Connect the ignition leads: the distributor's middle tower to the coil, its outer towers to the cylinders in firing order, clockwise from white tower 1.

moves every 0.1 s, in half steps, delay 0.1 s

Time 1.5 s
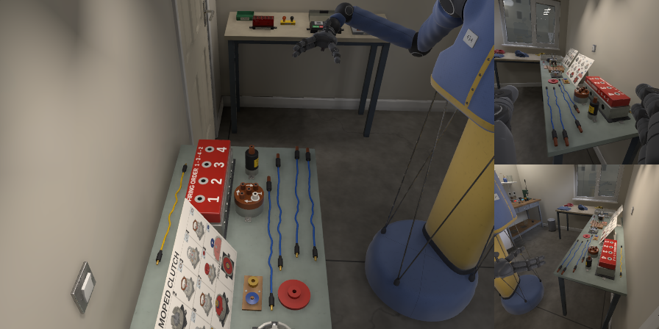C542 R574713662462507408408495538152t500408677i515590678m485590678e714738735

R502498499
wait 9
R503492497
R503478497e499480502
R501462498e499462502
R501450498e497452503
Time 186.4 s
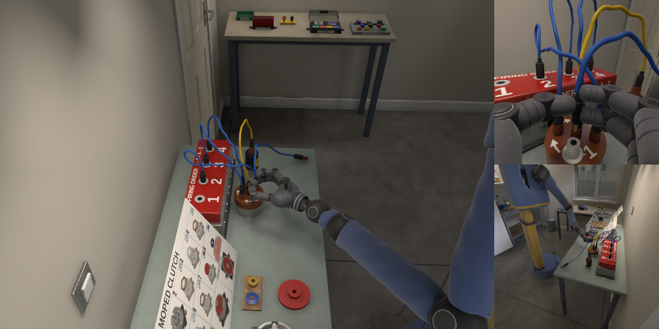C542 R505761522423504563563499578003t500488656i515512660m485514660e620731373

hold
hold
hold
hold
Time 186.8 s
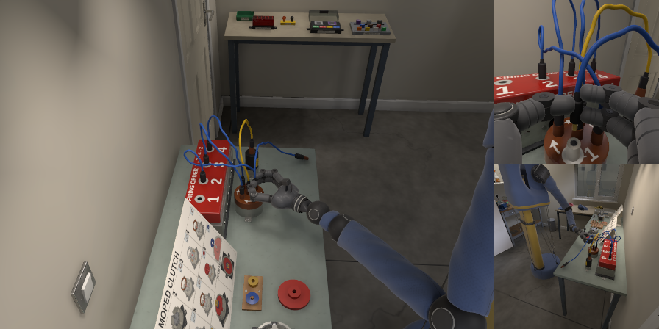C542 R505762523422503562562499578004t500487657i515512661m485514661e621733374

hold
hold
R504498501
R505506497504500501500
R505514495
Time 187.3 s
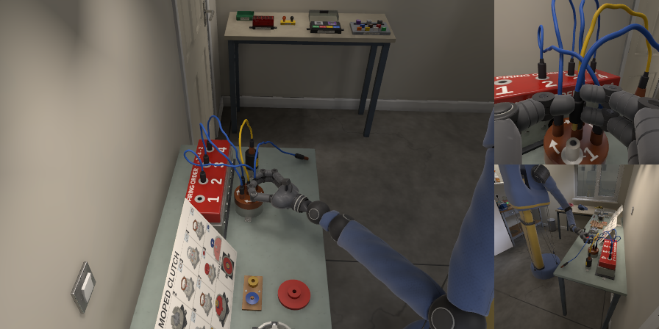C542 R505762523422503562562499578005t500487657i515513661m485515661e621733375

R505516497503502503500
R504510499
R504504501500500500500
hold
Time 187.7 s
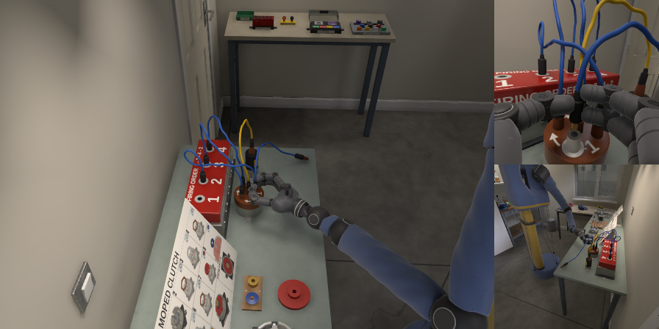C542 R506766522422501563563498578005t500487658i515513661m485516662e622734375

hold
R502496499
hold
hold
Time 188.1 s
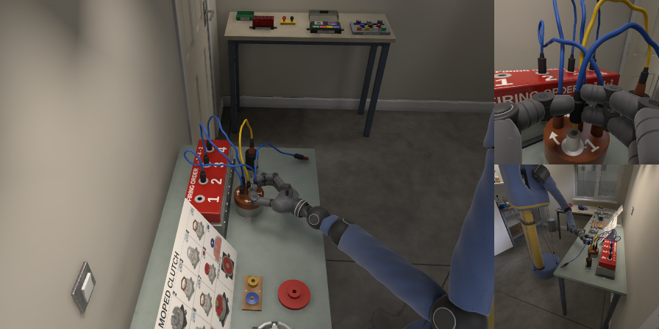C542 R506766522422501563563498578006t500486658i515513661m485516662e622734375

hold
R502496501
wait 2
R504498499
R504502499
R504504499
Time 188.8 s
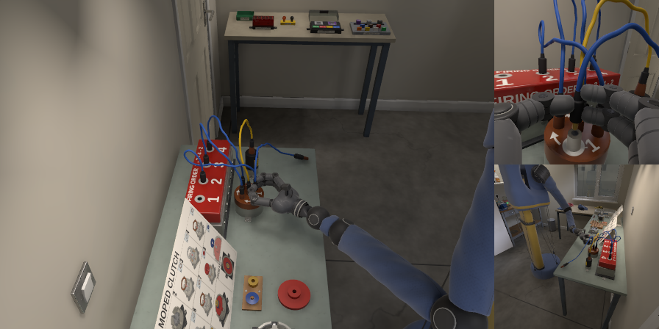C542 R506766522422501563563498578006t500486658i515513661m485516662e623734375

R502506499
R502506501
R504506501
R504506501
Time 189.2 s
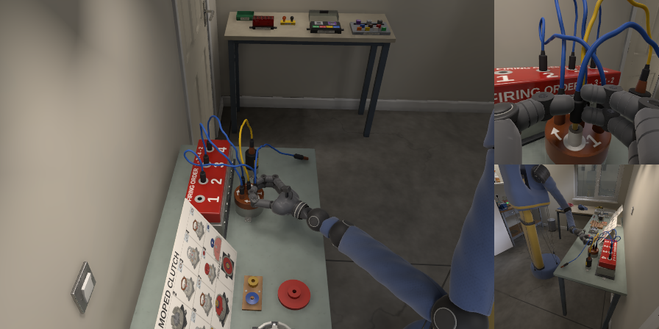C542 R506768522422501563563498578006t500486658i515513661m485516662e623735376

R502506499
R502504499
hold
hold
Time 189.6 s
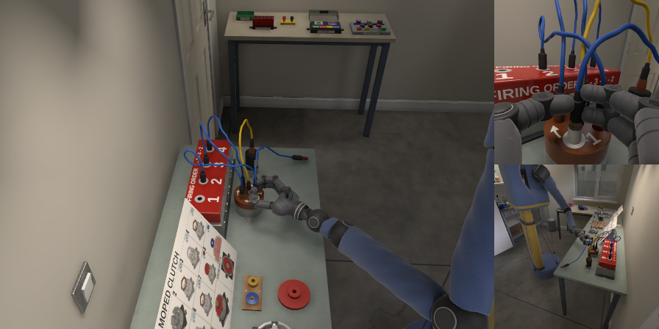C542 R506769522422501563563498578006t500486658i515513661m485516662e623735376

hold
hold
R502510499
R504518499
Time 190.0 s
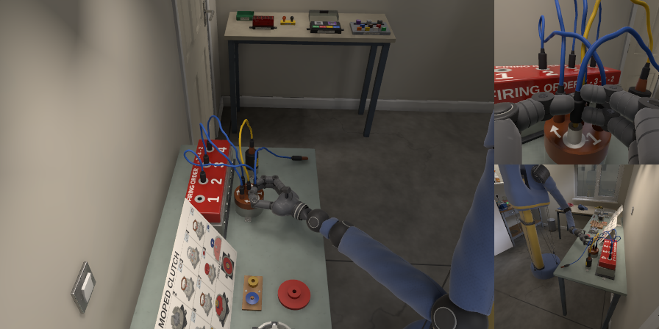C542 R506769522422501563563498578006t500486658i515513661m485516662e623735376

R504518499
R504522499e496504507
R502528501e495504509
R502528501e499508510
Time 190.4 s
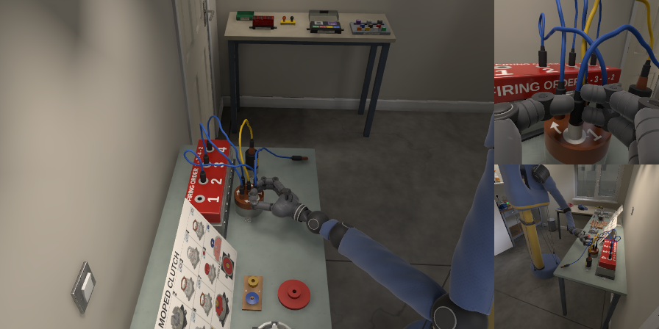C542 R506772522422501563563498578006t500486658i515513661m485516662e623736377

R504526499
hold
hold
hold
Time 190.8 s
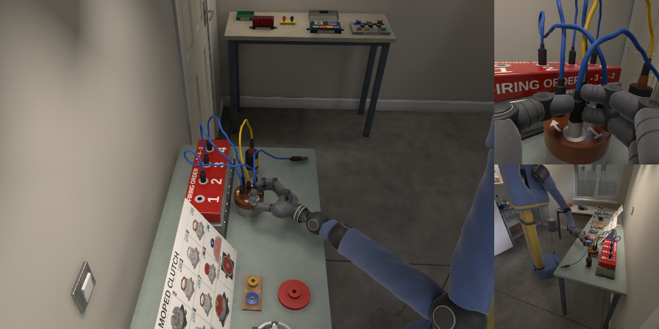C542 R506772522422501563563498578006t500486658i515514662m485516662e622736378

R504518499
R504508499
R504500499
R504492499
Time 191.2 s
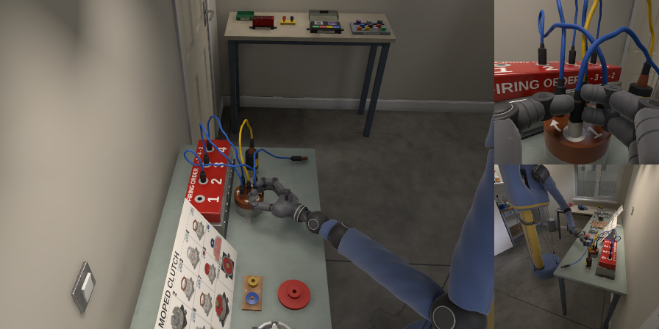C542 R506772522422502563563498578006t500486658i515514662m485516662e623736377

R504490499
hold
hold
R504494499t500519487i500481488m500479488
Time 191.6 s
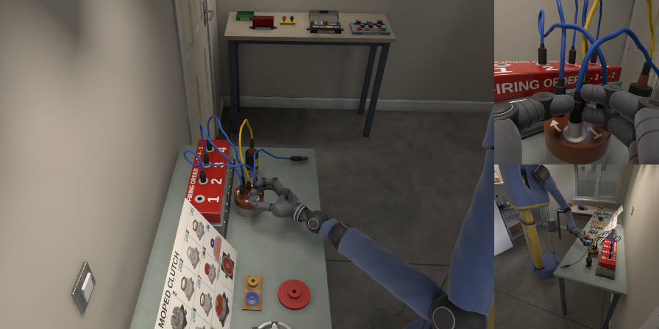C542 R506771522422502563563498578006t500486658i515513662m485516662e623736376

R505496497t500511493i500489493m500487493
R515492490t500492500i500507497m500504497
R529488479t500486502i500513498m500510498
R544486468499500498500t500485502i500514499m500511498e524480465
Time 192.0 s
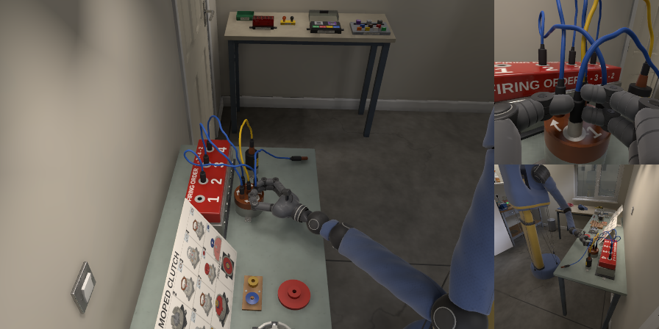C542 R507771521422501563563498578010t500483658i515515659m485517660e626735374

R551486472494502492500t500491500i500509501e518470457
R539484508481510476500t500498499m500503500e469452454
R525484546469516461500
R531486556463512451500
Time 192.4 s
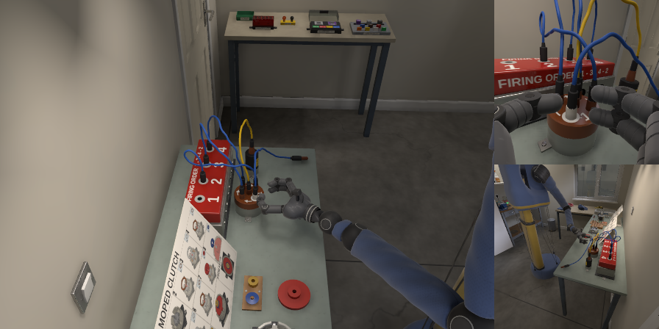C542 R517768519426517565566497575032t500472658i515526660m485527660e621725365

R545488549463502451500e394450501
R560486547468490456500e407478529
R571486552471482461500e418506559
R581488559476474465500e443544590
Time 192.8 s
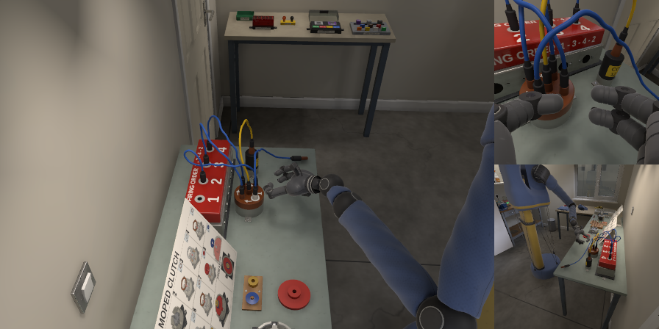C542 R527767530437555555562493578031t500472658i515526660m485526660e603722371

R586492565482468466500e467570613
R577494562489470472500e503584619
R560496555496472478500e546596616
R552500553499474479500
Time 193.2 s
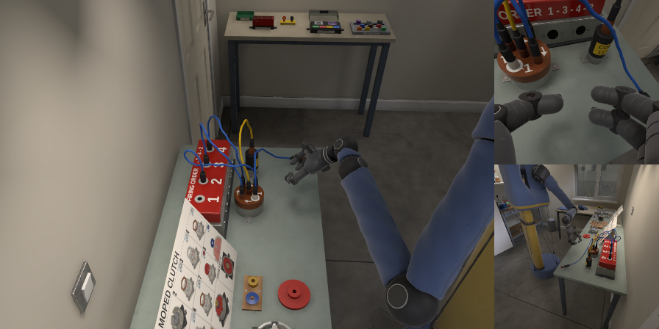C542 R543766541442574535542491590031t500472658i515526660m485526660e599735393

R550504561500474477500e583604630
R544508568500472477500e558578632
R537510570502472476500e539560631
R523512575502470476500e538552637
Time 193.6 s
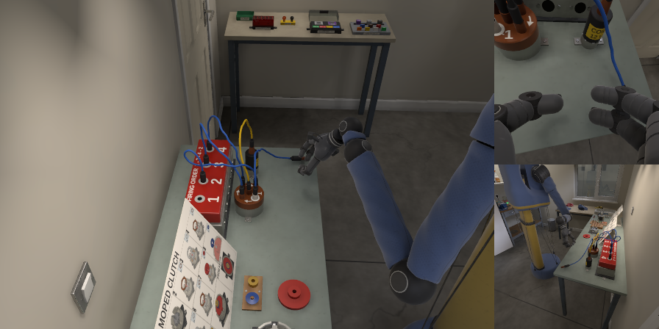C542 R553768554449583524520485597031t500472658i515526660m485526660e612753420

R514520578501470473500e544546644
R507520581501470473500e532532643
R500528579500468469500e531522647
R489536580499466467500e527512654
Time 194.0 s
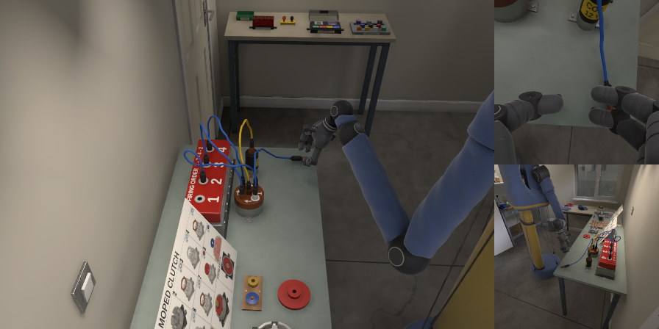C542 R555773571463592515494482598031t500472658i515526660m485526660e622761452

R482542576494466467500e518500650
R481548563488468466500e506488638
R482542543487474470500e497482611
R487530525491482479500
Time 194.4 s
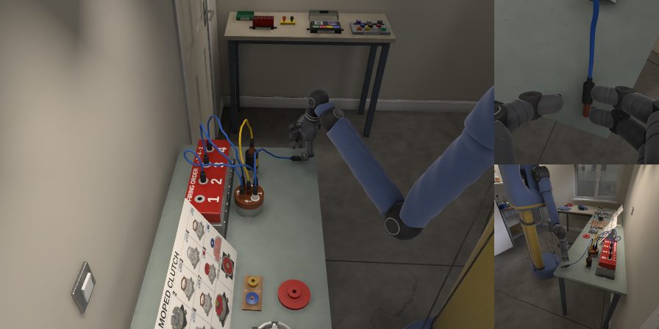C542 R552784586487599502466493594031t500472658i515526660m485526660e625759481

R494516513495490488500
R499502504497496495500
R502498499
hold
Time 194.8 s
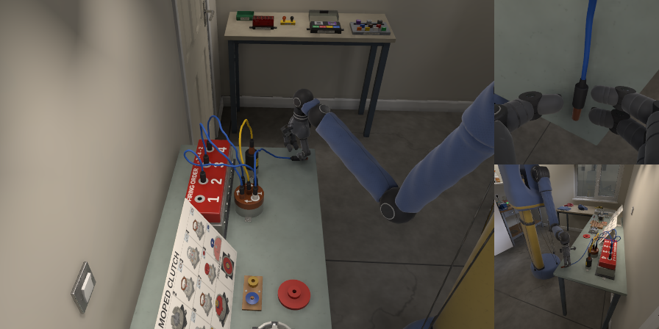C542 R551787589496600498459501591031t500472658i515526660m485526660e624758487

hold
hold
hold
R498498499
hold
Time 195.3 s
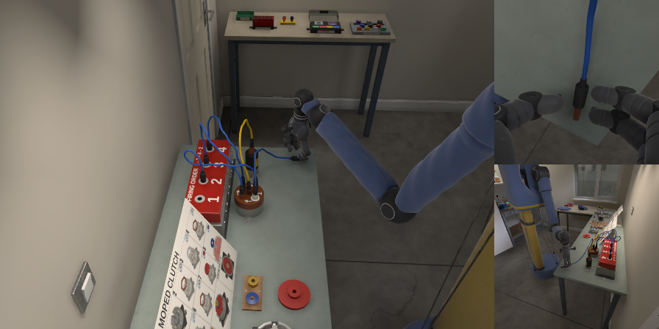C542 R550788589496600498459500591031t500472658i515526660m485526660e624758487

R501498498
R502498499
hold
R502498501499500502500
R502510507497508510500
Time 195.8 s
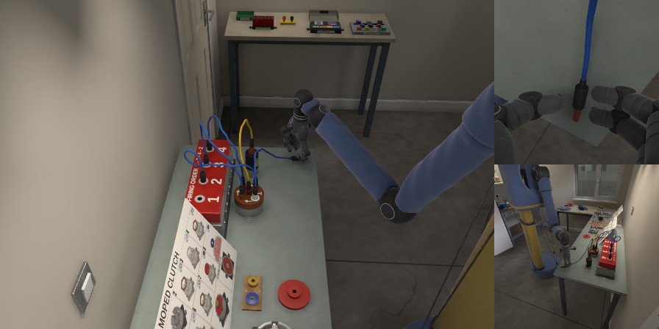C542 R550788589495600497459500591031t500472658i515526660m485526660e624758487

R505526512493518517500
R502532507494514515500
R498530499
R499524498
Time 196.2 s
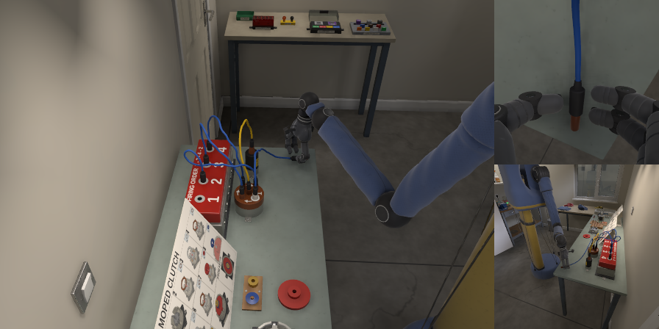C542 R550795591486599494467501594031t500472658i515526660m485526660e619758481

R500518500
hold
R502502499
hold
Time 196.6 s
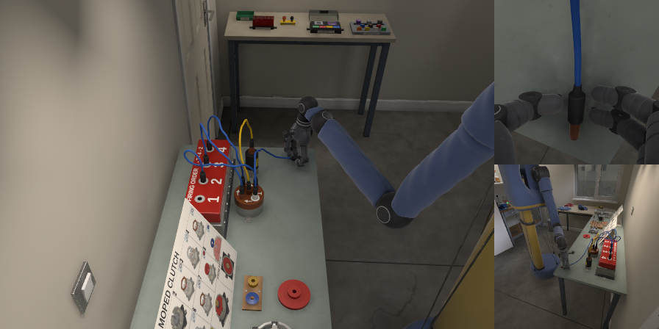C542 R550798591486599495467500594031t500472658i515526660m485526660e620758481

R501498498
R501496498
R501494498500502500500
Rt500505500i500497500m500497500
R500496500t500507500i500495500m500496500
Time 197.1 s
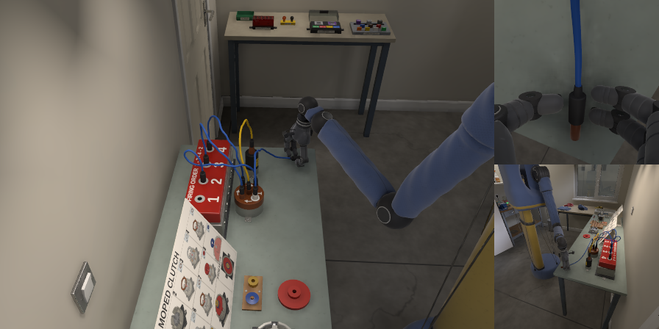C542 R550797590486599495468500595030t500473658i515526660m485526660e620758481

Rt500506500m500496500
Ri500495500m500496500
Rt500502500i500495500m500496500
Rt500496500i500495500m500496500
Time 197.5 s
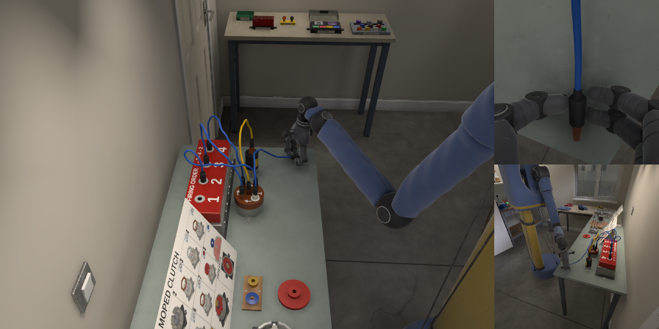C542 R549797591486599495468500595019t500479659i515520660m485521660e620758481

Rt500496500i500495500m500501500
Ri500495500m500501500
Ri500495500
Ri500495500
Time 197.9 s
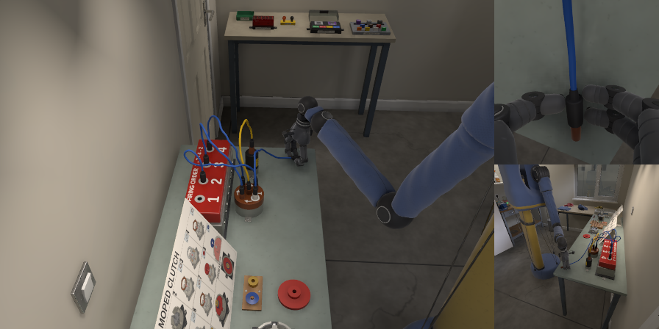C542 R549797591486599495468500595020t500475659i515515660m485521660e620758481

Rt500505499i500498499m500498500
Rt500513495i500493496m500492497
Rt500519491i500489493m500487494
Rt500517491i500486492m500488494
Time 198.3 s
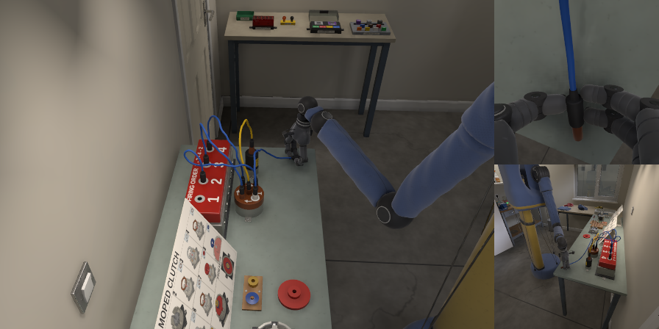C542 R549797591486599495468500595013t500480658i515514660m485518659e620758481

Rt500517491i500484492m500487494
Ri500484492m500487494
Rt500516492i500484492m500486494
Ri500484492m500486494
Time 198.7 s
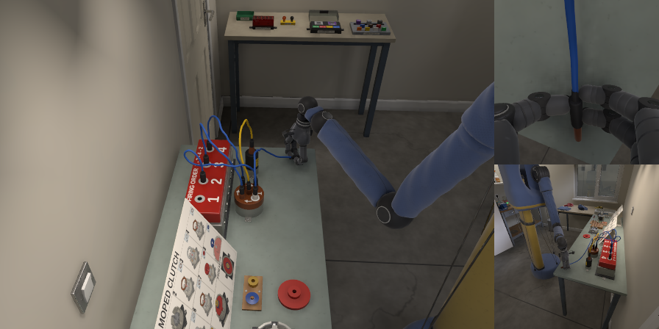C542 R549797591486599495468500595008t500483657i515511659m485516658e620758481

Rt500517491
Ri500484491m500485492
Rt500518490
R502496499i500483490
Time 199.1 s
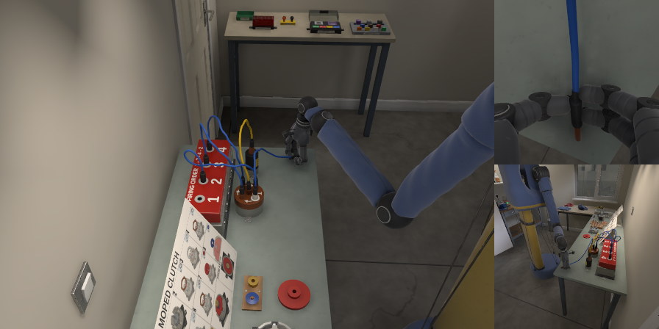C542 R549797591486599495468500595007t500483657i515510659m485516659e620758481

Rt500518489m500484492
Rm500484491
hold
Rt500521487i500482490m500483491
Rm500482491
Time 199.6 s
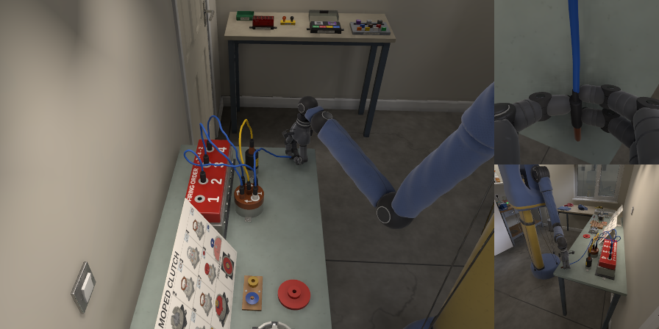C542 R550797591486599495468500595007t500484657i515510659m485515659e620758481

R502490499i500481489
R502474499m500482490
R501462488507506498500
R501458467516516496500
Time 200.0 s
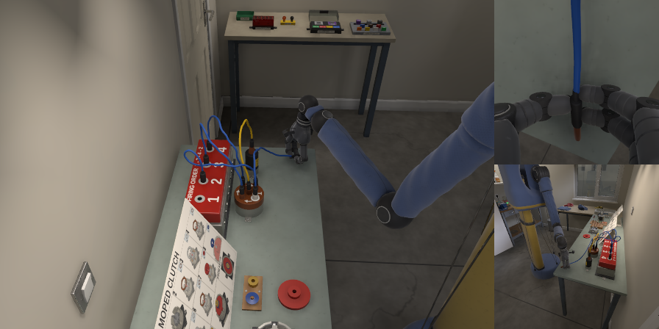C542 R550794590486599496469500595006t500484657i515510659m485515659e622759481

R501462442521524497500
R499466427527530501500
R497472420528532503500e636518518
R497478420523528506500e626508525
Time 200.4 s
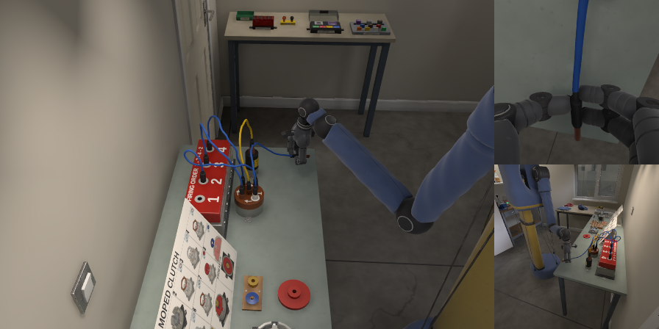C542 R549786578489598517488482598006t500484657i515510659m485515659e649764481

R495484426517524513500e606498529
R494486430516520517500e596490542
R494488430514518518500e587484546
R493490432509516521500
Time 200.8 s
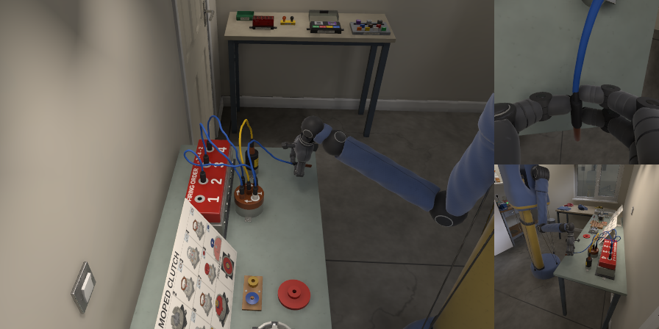C542 R548782561486593534508467594006t500484657i515510659m485515659e675761493

R493488434506512522500
R493490434506512522500
R490490435502510525500
R489490439499506527500
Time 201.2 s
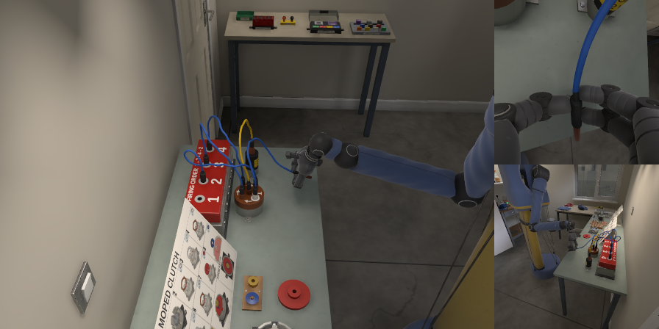C542 R546781547475587542524463590006t500484657i515510659m485515659e690753509

R489490435499504529500
R487488432498504531500
R482486421494502538500e523452575
R476484413492500545500e507452572
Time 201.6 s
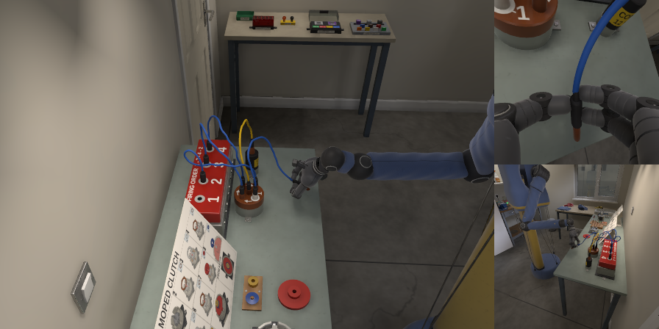C542 R543779532458580543535471589006t500484657i515510659m485515659e697739531

R471482407491500547500e499488520
R470482405491500547500e508528456
R466478404495502550500
R452468402498504555500
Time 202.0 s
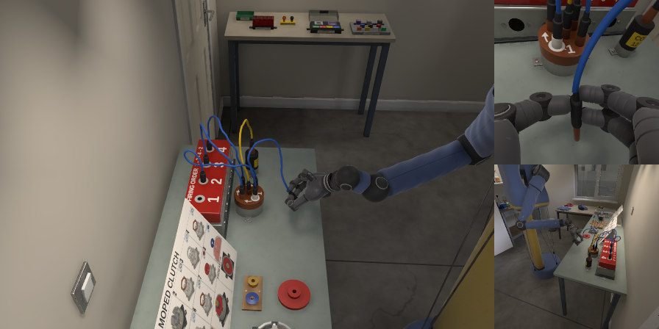C542 R535775513432563538543491590006t500484657i515510659m485515659e698742526

R438464409501506552500e471560401
R422460421505508545500e440560407
R406456440507508537500e415552421
R395454459507506527500e400542440
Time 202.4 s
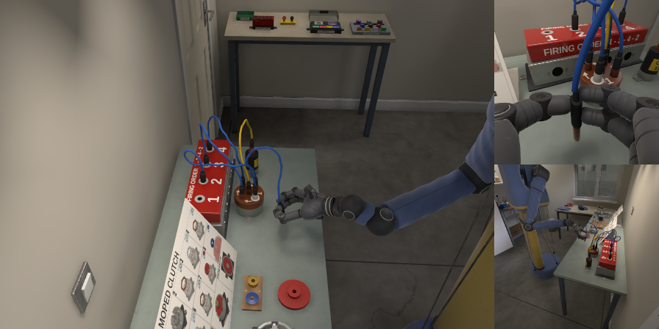C542 R520766495417535543548507587006t500484657i515510659m485515659e686755506

R394454480506504516500e392530461
R391452498504502509500e387518480
R391454512503502505500e396512478
R391458527e401506484
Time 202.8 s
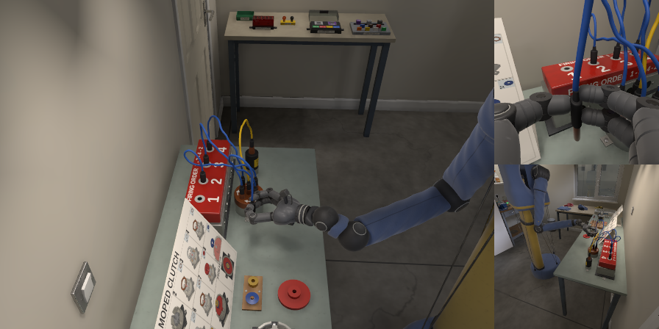C542 R495756492415523547550509586006t500484657i515510659m485515659e662760498

R395464536499500502500e403496505
R395470544e403486522
R401478546e411482524
R415486546499500498500e424480521
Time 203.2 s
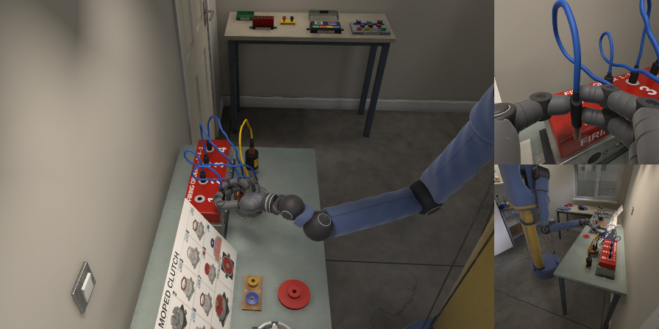C542 R470749500415522548551509585006t500484657i515510659m485515659e642758500

R434492536e441484517
R456494525e459488514
R477496517
R494496509
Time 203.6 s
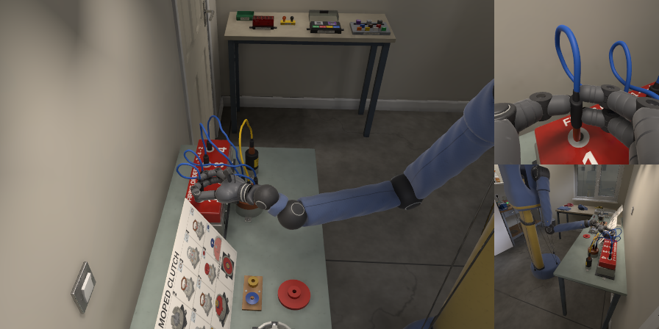C542 R457748507416523548551509585006t500484657i515510659m485515659e632756502

hold
hold
hold
R500502500510498494500
